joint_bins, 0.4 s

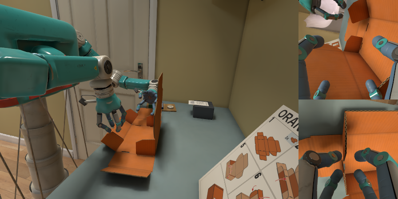R joints 68 38 -74 111 67 -76 39, 403 -68 112, 13 18 -98, 66 72 22, 30, tips 0 -22 123, 21 0 123, 0 21 123, -21 0 123. L joints 29 31 -21 72 115 -77 -27, 475 149 121, -4 -97 -23, -85 15 -50, 92, tips 0 53 123, 53 0 124, 0 -53 123, -50 0 123. Torso joints 494. Base. Camera 605 -529 373, -16 94 -30, 98 18 2

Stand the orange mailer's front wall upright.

128 128 128 131 127 127 131 59 128 128 128 128 128 128 128 128 128 128 128 128 128 128 128 128 128 128 128 186 128 128 128 128 128 128 128 128 128 127 128 128 128 128 128 128
